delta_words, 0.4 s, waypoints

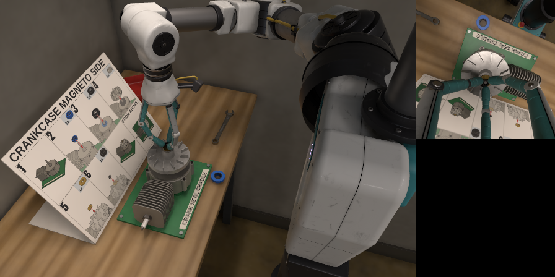R -102 647 628, 0 100 -1, -43 -1 -90, 10, tips 0 -12 200, 11 6 200, -9 6 200. Base. Camera 815, 0 71 70, 100 0 0

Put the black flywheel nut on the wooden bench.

R down 1 cw 2 close 10t500507497i490494496m509494496 B500500500
